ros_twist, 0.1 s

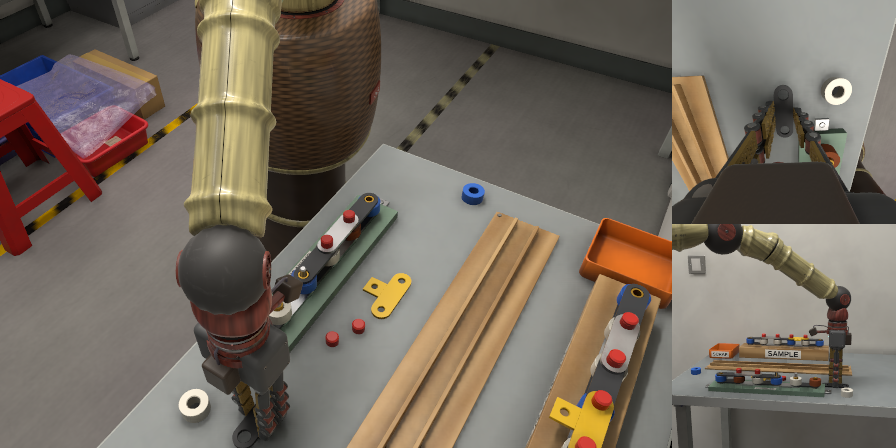R 307 -756 802, 0 0 -100, -98 19 0, 30. Base. Camera 531 -1027 1481, -27 64 -72, 93 37 -1

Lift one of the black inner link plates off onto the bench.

twist: {linear: {x: 0.000, y: 0.000, z: 0.000}, angular: {x: 0.00, y: 0.00, z: 0.00}}
gripper: {position: 0.052}
cmd_vel: {linear: {x: 0.000, y: 0.000}, angular: {z: 0.00}}
